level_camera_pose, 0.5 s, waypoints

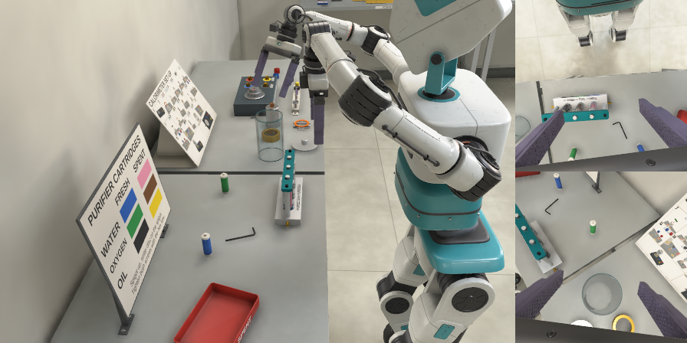R -5 715 1603, -38 87 -33, -66 0 75, 128. L 122 662 1210, 0 100 0, -3 0 -100, 128. Base. Camera 995, -3 55 83, 100 6 0
R499679651462587467434500575128 L531666552500600500497500400128 B500500500

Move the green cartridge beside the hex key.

R499679650463587467434500575128 B574492389
